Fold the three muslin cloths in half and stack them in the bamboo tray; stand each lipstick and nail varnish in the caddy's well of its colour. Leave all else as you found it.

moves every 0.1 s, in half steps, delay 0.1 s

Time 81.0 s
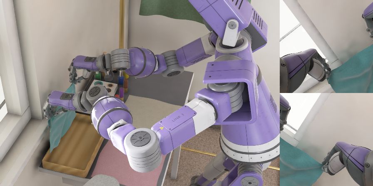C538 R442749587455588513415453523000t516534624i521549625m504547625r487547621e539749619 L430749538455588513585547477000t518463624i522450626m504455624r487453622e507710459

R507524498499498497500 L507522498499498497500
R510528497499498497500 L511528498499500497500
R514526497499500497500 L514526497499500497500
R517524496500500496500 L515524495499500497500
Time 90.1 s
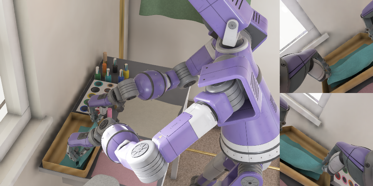C538 R462795581485599504405485526000t516534624i521549625m504547626r487547621e554762617 L450795533485599504595516474000t518463624i522450626m504455624r487453622e510722460

R482522502496500488500 L489522502496500488500
R483522504496500488500 L488522504496500488500
R483522504496500488500 L486522503496500488500e482494525
R484524503496500488500 L486522503497500486500
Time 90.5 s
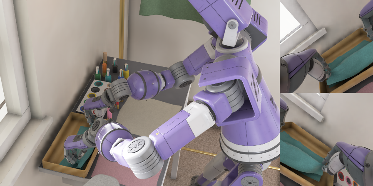C538 R459800582494600501404494526000t516534624i521549625m504547626r487547621e550760614 L448800533494600502596506474000t518463624i522450626m504455624r487453622e507722464

R486522503498500489500 L489522502496500488500
R490520503497500490500 L492520503497500490500
R493514502498500493500 L493516502498500493500
R497510501500500496500 L496510500500500496500
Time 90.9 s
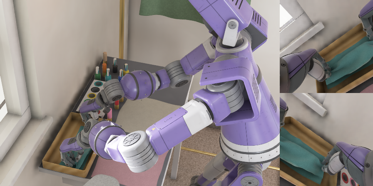C538 R456804582502600499403502526000t515534624i521549625m504547626r487547621e546757612 L446804533502600499597497474000t518463624i522450626m504455624r487453622e504722469

hold
R500502500 L500500500
hold
hold
R502488501501500503500 L502490501501500503500
